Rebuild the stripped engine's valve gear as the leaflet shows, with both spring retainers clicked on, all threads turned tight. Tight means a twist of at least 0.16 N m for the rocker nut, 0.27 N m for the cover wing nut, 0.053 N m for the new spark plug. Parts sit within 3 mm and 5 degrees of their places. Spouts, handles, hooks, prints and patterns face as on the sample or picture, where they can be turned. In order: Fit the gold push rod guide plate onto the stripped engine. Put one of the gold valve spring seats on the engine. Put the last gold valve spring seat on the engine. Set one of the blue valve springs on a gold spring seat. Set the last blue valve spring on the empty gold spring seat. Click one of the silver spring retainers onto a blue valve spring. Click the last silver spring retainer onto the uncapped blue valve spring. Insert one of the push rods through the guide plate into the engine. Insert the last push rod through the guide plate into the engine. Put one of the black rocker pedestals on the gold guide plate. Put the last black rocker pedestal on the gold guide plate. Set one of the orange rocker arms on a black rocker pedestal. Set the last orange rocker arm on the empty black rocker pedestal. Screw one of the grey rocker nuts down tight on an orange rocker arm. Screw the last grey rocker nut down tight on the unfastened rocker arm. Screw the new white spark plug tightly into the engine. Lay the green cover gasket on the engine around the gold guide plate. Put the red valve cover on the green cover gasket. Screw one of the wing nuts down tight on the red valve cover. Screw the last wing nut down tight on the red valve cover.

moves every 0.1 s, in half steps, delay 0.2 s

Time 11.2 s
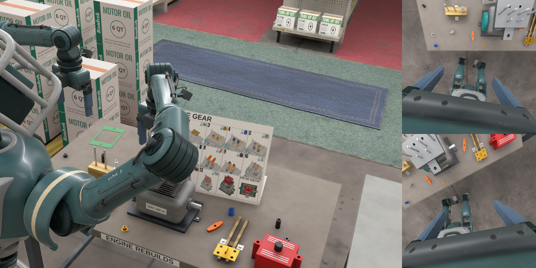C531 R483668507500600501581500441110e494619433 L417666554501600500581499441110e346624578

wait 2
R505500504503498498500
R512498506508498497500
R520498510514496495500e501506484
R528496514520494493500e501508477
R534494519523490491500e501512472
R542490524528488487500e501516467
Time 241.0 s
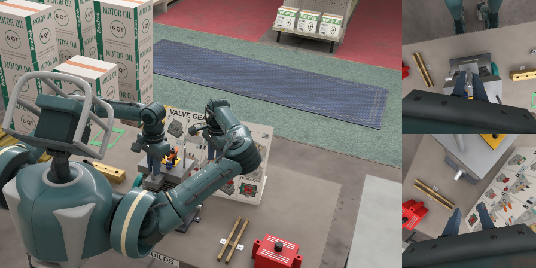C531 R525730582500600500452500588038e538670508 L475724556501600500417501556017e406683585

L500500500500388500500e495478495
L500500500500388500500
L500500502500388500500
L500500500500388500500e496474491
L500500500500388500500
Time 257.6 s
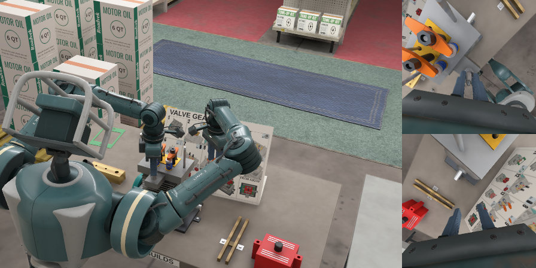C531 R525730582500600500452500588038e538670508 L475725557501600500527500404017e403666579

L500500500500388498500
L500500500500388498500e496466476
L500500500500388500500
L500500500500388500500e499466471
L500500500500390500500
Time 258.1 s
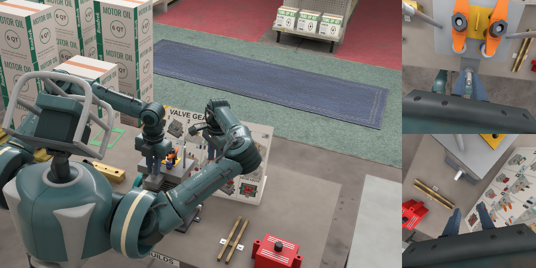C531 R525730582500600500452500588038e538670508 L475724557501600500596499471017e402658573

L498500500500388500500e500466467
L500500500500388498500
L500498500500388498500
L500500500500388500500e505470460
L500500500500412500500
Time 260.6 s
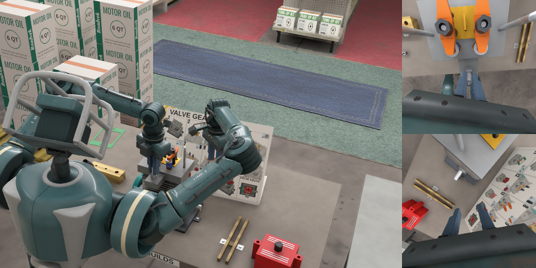C531 R525730582500600500452500588038e538670508 L475724557501600500562499421011e402663577

L498500499500612500500e504528516
L498500499500612500500
L498500499500612502500
L498500500500614502500e504524509
L498500500500614500500
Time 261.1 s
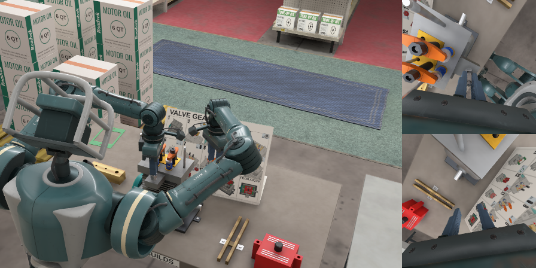C531 R525730582500600500452500588038e538670508 L475724557501600500466500406011e403671582

L498500500502612500500
L500500500502612500500e506522507
L500500500502612500500
L500500500502612500500
L500500500502612500500e505518505
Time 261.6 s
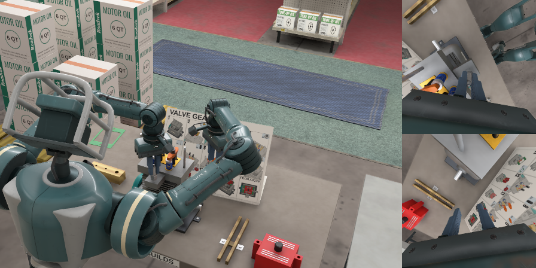C531 R525730582500600500452500588038e538670508 L475725557501600500402501479011e404677584

L500500500502612500500
L500500500502612500500
L500500500502612500500e505516503
L500500500502612500500
L500500500500612500500
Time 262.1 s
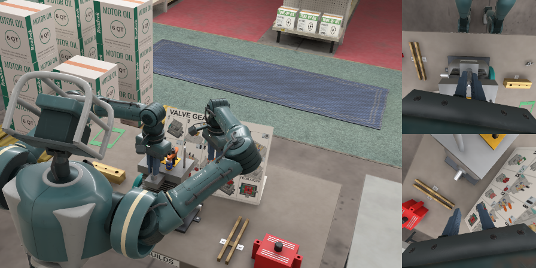C531 R525730582500600500452500588038e538670508 L474725557501600500431501572011e406683585

L502500500500612500500e504514501
L502500500500612500500
L502500500500588500500
L501500498500546500500
hold
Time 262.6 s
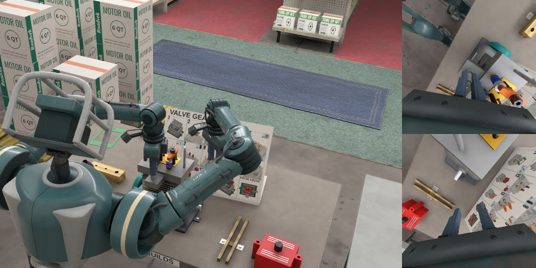C531 R525730582500600500452500588038e538670508 L474725557500600500518500598011e407687586

hold
L501500498500500500510
L501500498500500500506
hold
hold
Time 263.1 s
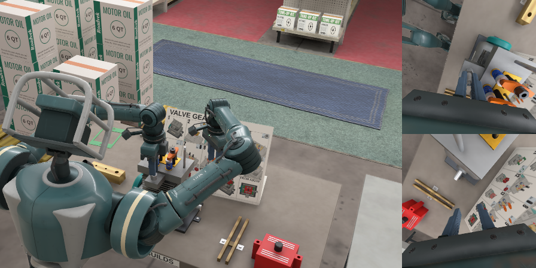C531 R525730582500600500452500588038e538670508 L475725557501600500525500597017e407687586

L500500502500492500500
L500500500500452500500e496486499
L500500500500410500500
L498500500500388500500
L500502500500386498500
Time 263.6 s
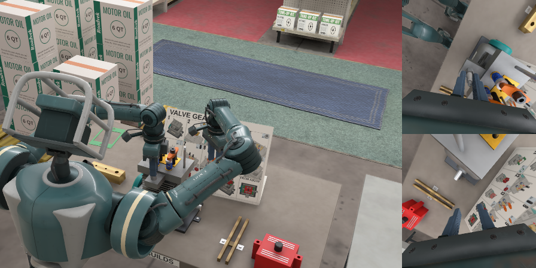C531 R525730582500600500452500588038e538670508 L475725557500600500492500600017e407685585

L500500500500384500500e493480498
L500500500500384500500
L500498500500384500500
L499500502500384500500e495478495
L500500502500384500500
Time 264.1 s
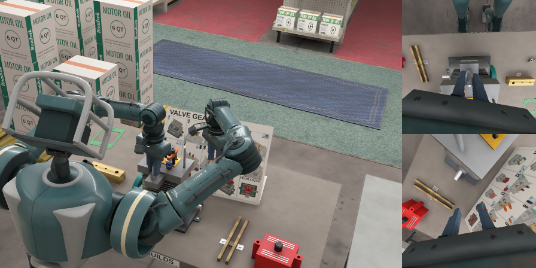C531 R525730582500600500452500588038e538670508 L475725556501600500410501544017e405681585

L500500500500384500500
L500500498500384500500e494476493
L500500500500384500500
L500500500500384500500e494472491
L500500500500384500500
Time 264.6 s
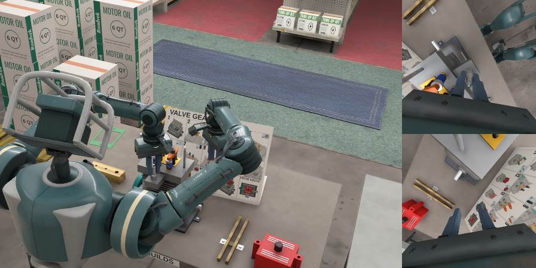C531 R525730582500600500452500588038e538670508 L475725557501600500417501444017e404675583

L500500500500384500500e491472490
L500500500500384498500
L500500500500384500500e494470485
L500500500500384500500
L500498500500384500500e496468483
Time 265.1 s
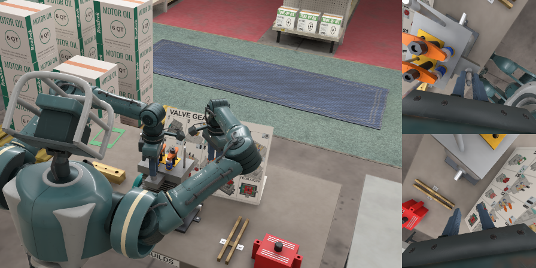C531 R525730582500600500452500588038e538670508 L475725557501600500507500400017e403668580

L500498500500384498500
L500500500500384498500e495466479
L500500500500384500500
L500500500500384500500
L500500500500384500500e500466473
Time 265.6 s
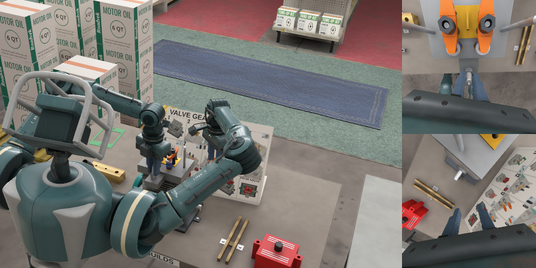C531 R525730582500600500452500588038e538670508 L475725557501600500590499457017e402660575

L500500500500384498500
L500498500500384498500e500464465
L500500500500384500500
L500500500500392500500
L500500500500432500500
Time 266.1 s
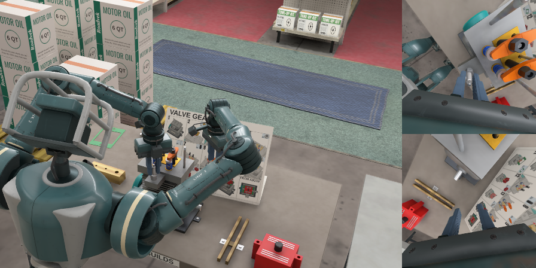C531 R525730582500600500452500588038e538670508 L475725557501600500582499557017e402651567

L498500500500474498500e499490488
L500500500500496500500
L500500500500500500483
hold
hold
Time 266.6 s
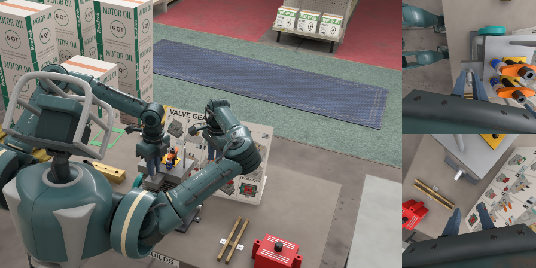C531 R525730582500600500452500588038e538670508 L475725557501600500561499579016e403649563

hold
L500500500500508500500
L500500500500544500500
L500500500500582500500
L500500500500602500500e498528533
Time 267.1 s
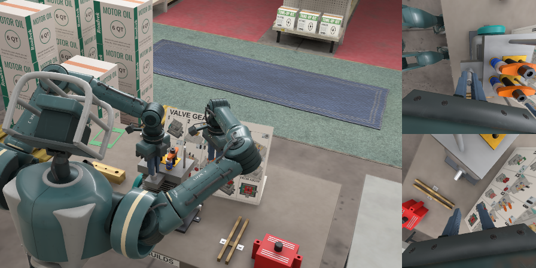C531 R525730582500600500452500588038e538670508 L475725557501600500571499571011e402650565

L500500500500608500500
L500500500500608500500e499528529
L500500500500608500500
L500500500500608502500
L500500500500608500500e503530520
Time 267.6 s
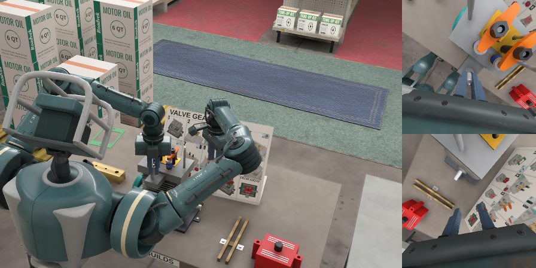C531 R525730582500600500452500588038e538669508 L475725557501600500599499483011e402658573

L500500500500606500500
L500500500500606500500
L500500500500608500500e502528518
L500500500500602500500
L500500500500566500500
